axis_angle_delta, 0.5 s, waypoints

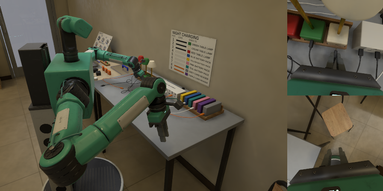R 427 -485 217, 21 -14 -97, -57 -82 0, 25. L 531 468 50, 46 19 -87, 38 -93 -1, 10. Base. Camera 221 -1109 723, 17 88 -45, 98 -19 1

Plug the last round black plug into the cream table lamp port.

right position: 0.0 0.0 0.0
left position: 1.9 0.9 -0.1; rotation: 0.79 -0.61 -0.01 0.1; gripper: 0.0
base: 0.0 0.0 0.0
